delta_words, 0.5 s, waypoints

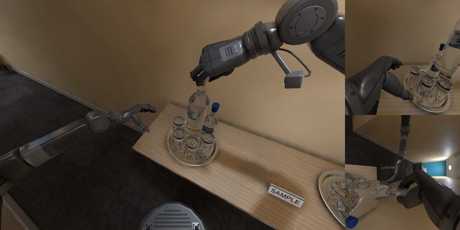R 99 221 347, -14 82 55, -97 0 -25, 19, tips 14 29 124, 23 63 126, 5 63 125, -10 43 56, -22 42 51. L -102 470 397, 72 69 -1, -25 24 -94, 92, tips 15 7 124, 21 -100 126, 4 -100 125, -12 -101 122, -28 -100 104. Base. Head 0 47. Camera 700, 0 74 67, 100 0 0

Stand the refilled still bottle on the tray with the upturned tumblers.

R right 1 up 3 tipaway 0 close 15t501531488i497482493m500484493r500500500l500500500 L right 1 away 1 close 1t500500500i500500500m500500500r500500500l500500500 B509511507 E500500
